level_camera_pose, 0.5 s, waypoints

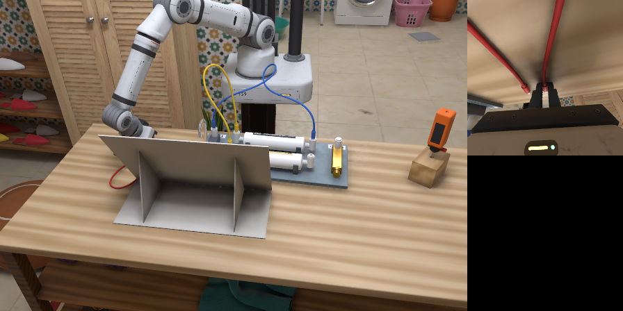R -312 782 1171, 24 80 55, -92 0 40, 11. Base. Camera 1597, -2 58 81, 100 3 0
R422695543524580555408500540011 B500500500

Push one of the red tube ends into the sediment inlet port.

R435649532503591541405490531000
